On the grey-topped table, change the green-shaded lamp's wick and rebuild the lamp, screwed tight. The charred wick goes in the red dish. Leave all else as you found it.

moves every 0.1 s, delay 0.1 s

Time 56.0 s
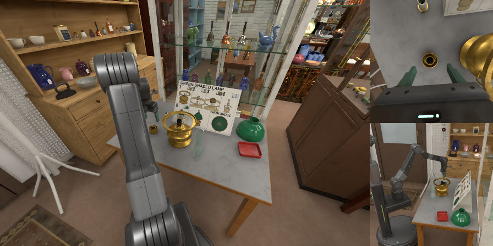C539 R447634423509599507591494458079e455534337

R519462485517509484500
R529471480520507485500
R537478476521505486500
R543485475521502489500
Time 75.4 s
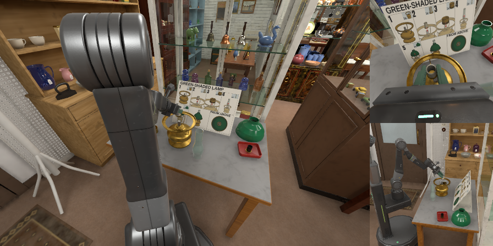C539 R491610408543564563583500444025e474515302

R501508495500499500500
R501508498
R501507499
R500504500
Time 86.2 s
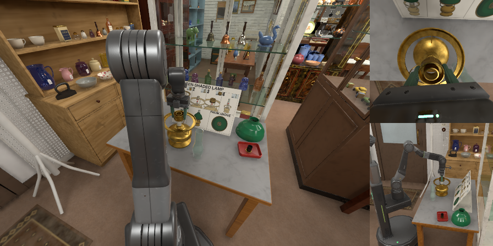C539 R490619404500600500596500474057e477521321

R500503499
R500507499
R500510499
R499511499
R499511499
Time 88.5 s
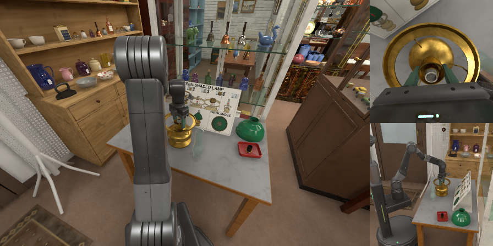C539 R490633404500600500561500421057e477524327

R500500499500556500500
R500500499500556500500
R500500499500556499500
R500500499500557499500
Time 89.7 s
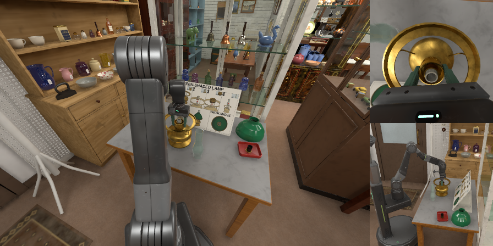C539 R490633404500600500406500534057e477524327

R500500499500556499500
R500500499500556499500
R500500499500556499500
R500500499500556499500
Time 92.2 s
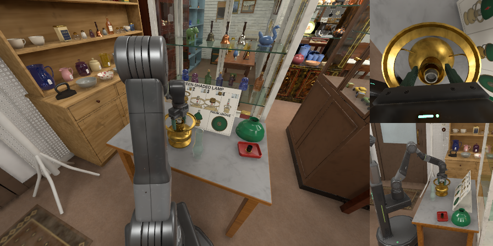C539 R490633404500600500559500581069e476525327

R500499499500446500500
R500499499500446500500
R500499499500446500500
R500499499500446500500
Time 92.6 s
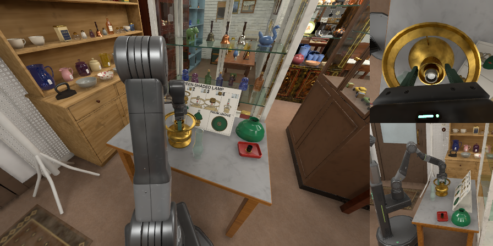C539 R490633404500600500480500598069e476524327

R500499499500446500500
R500499499500446500500
R499499499499446500500
R499499499499446500500
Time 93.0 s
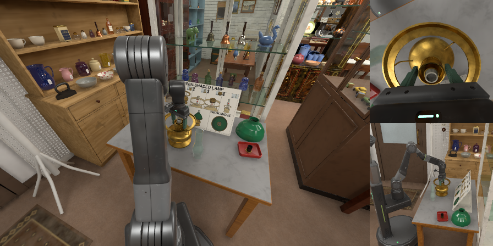C539 R490633404500600500414500552069e476524327

R500499499500446500500
R500499499500447500500
R500499499500447500500
R500499499500448500500
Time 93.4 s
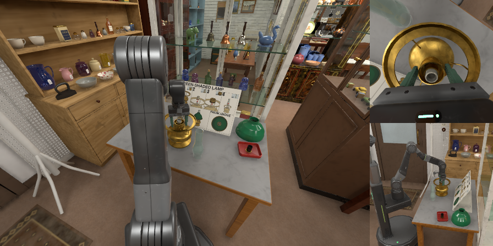C539 R490633404500600500404500472069e476524327

R500499499500456500500
R500499499500468500500
R500499499500482500500
hold
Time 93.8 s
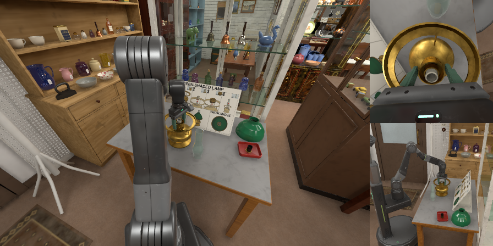C539 R490633404500600500441500419069e476524327

hold
hold
R499499499500500500477
hold
hold
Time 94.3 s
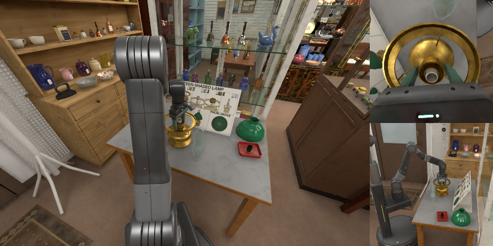C539 R490633404500600500446500416069e476524327

hold
hold
hold
R500500499500509500500
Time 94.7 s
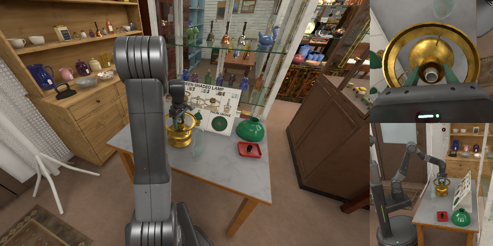C539 R490633404500600500446500416058e476524327

R500500499500523500500
R500500499500536500500
R500500499500547500500
R500500499500552500500
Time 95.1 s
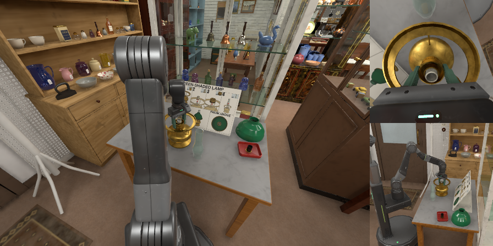C539 R490633404500600500416500445058e476524327

R500500499500554500500
R500500499500554500500
R500500499500554499500
R500500499500554499500
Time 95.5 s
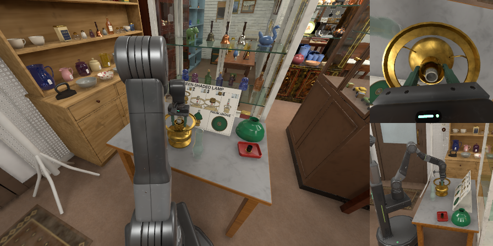C539 R490633404500600500403500524058e477525327

R500500499500554499500
R500499499500554499500
R499499499500554499500
R499499499500554499500
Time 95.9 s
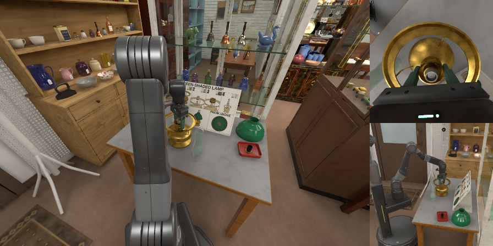C539 R490633404500600500452500588058e477524327

R499499499500554499500
R499499499500554500500
R499499499500554500500
R499499499500554500500
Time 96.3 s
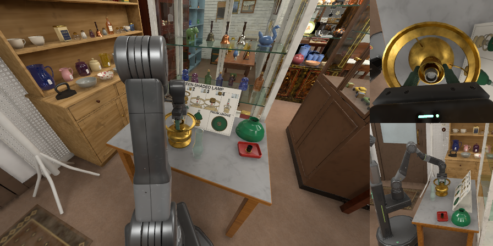C539 R490633404500600500532500595058e476524327

R499499500500554500500
R499499500500548500500
R499499500500538500500
R499499500500525500500
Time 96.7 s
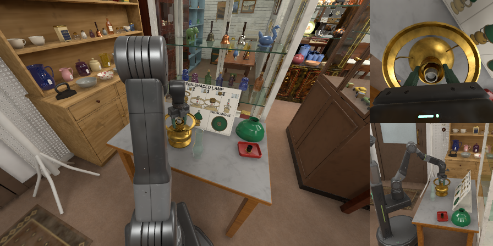C539 R490633404500600500588500547058e476524327

R499499500500511500500
hold
hold
R499499500500499500515
R499499500500499500511
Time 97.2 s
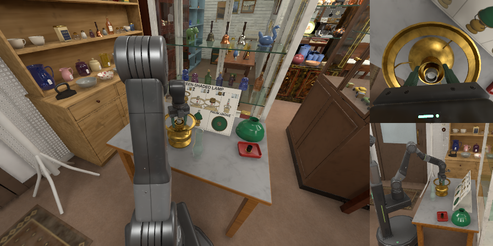C539 R490633404500600500595500532058e476524327

hold
R500500499500500500500
R500499499500498500500
R500499499500485500500
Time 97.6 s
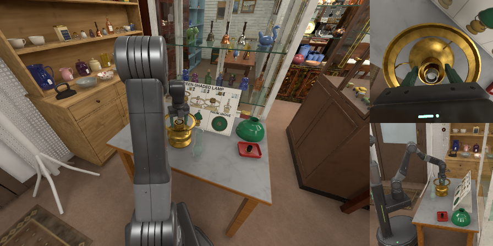C539 R490633404500600500595500532069e476525327

R500499499500470500500
R500499499500457500500
R500499499500449500500
R500499499500447500500
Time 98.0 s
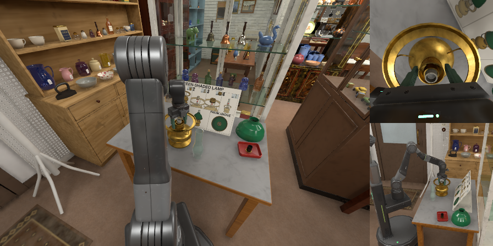C539 R490633404500600500574500568069e476525327

R500500499500447500500
R500500499500446500500
R500499499500446501500
R500499499500446501500
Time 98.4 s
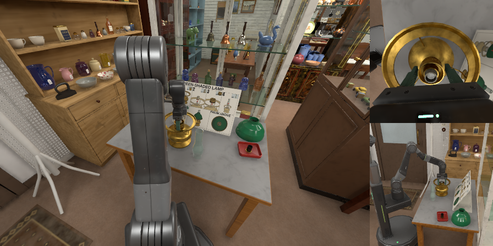C539 R490633404501600500501500600069e476525327

R500499499500446500500
R499499498500446500500
R499499498500446500500
R500499499500446500500
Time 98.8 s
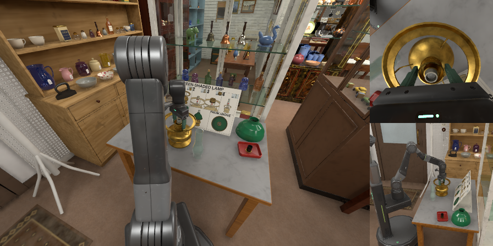C539 R490633404500600500427500568069e477524327

R500499499500446500500
R500499499500446500500
R500499499500446500500
R500500499500446500500
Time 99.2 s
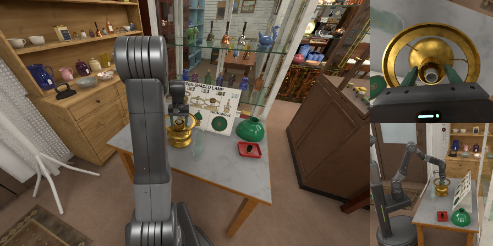C539 R490633404500600500400500492069e477524327

R500500499500448500500
R500499499500457500500
R500499499500468500500
R500499499500482500500
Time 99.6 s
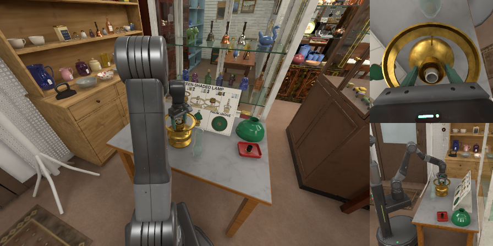C539 R490633404500600500433500426069e477525327

hold
hold
R499499499500501500478
hold
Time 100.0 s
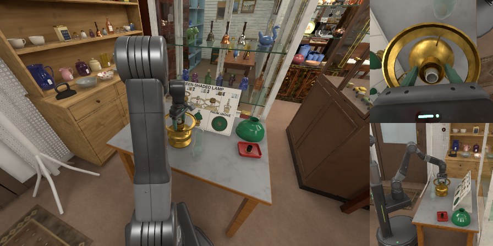C539 R490633404500600500446500416069e477525327

hold
hold
hold
hold
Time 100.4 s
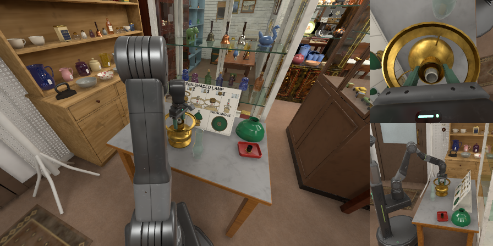C539 R490633404500600499445499417058e476525327

R500500499501502500500
R500500499501514500500
R500500499500529499500
R500500499500542499500
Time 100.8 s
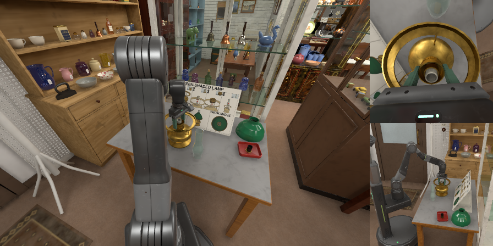C539 R490633404499600500433499426058e477525327

R500500499501549499500
R500500499501552499500
R500500499501553499500
R500500499500553499500
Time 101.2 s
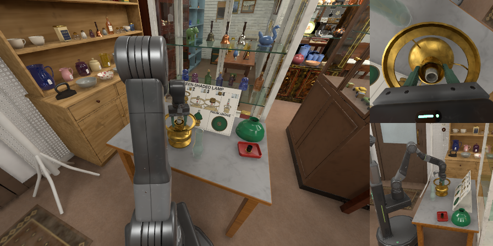C539 R490633404499600500400499491058e477525327

R500500499500553499500
R500500499500553499500
R500499499500553499500
R500499499500553499500
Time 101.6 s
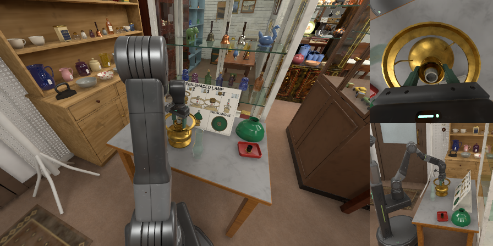C539 R490633404500600500425499566058e477524327

R499499499500553499500
R499499499499554500500
R499499499499554500500
R499499499500553500500
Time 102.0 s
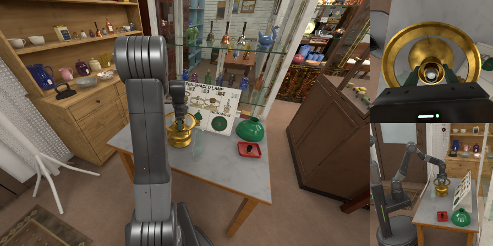C539 R490633404500600500498500600058e476524327

R499499499500551500500
R499499499500543500500
R499499499500532500500
R500499499500518500500
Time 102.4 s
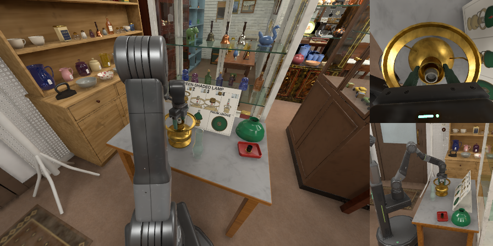C539 R490633404500600500562500579059e476524327

R500499499500507500500
hold
hold
R500499499500510500500
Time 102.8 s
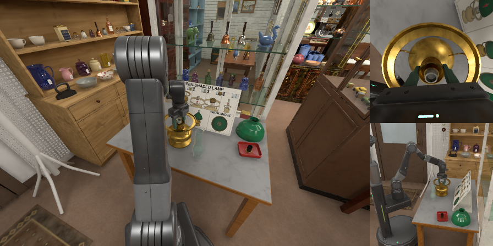C539 R490633404500600500570500572057e476524327

R500499499500519500500
R500499499500520500500
R500499499500520500500
R500499499500513500500
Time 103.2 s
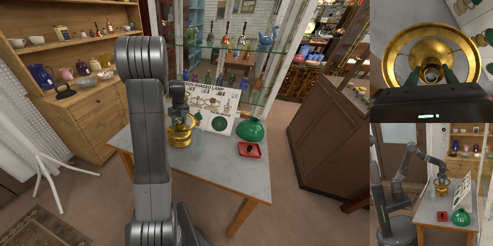C539 R490633404500600499584500554057e476525327

R500499500501506500500
hold
R500499499
R500499499500503500521
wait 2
